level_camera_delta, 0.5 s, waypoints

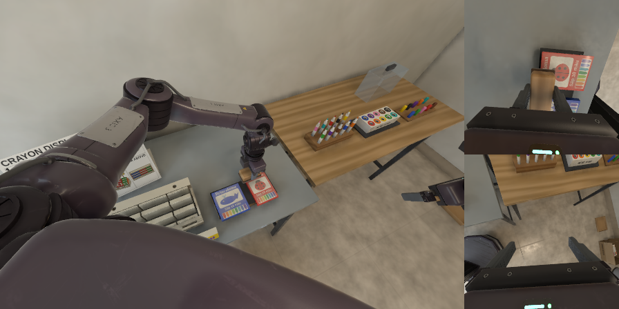R 534 479 209, 14 92 36, 96 -22 20, 110. L 73 671 376, -1 100 0, 40 0 -92, 43. Base. Head 21 55. Camera 772, 0 82 57, 100 0 0

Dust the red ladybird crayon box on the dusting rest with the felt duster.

R500500500 L499500500500500500490 B500500500
